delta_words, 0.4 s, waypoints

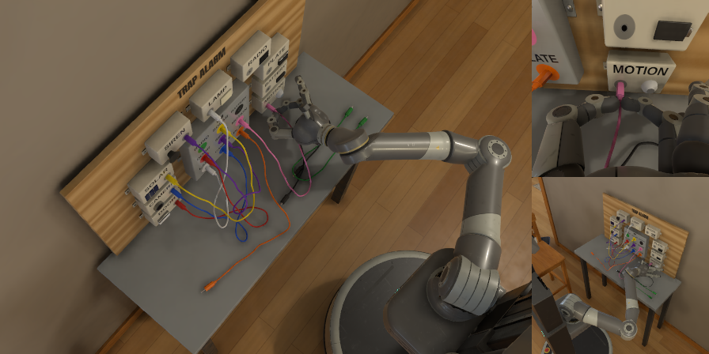R 68 1421 793, -72 39 58, 63 0 78, 1, tips 0 -13 157, 30 115 165, 0 11 159, -30 114 165. Base. Camera 1490, 2 92 38, 100 -3 0

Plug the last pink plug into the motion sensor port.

R left 8 down 1 away 8 cw 1 close 1t500515492i500490507m500475485r500487508 B501500500
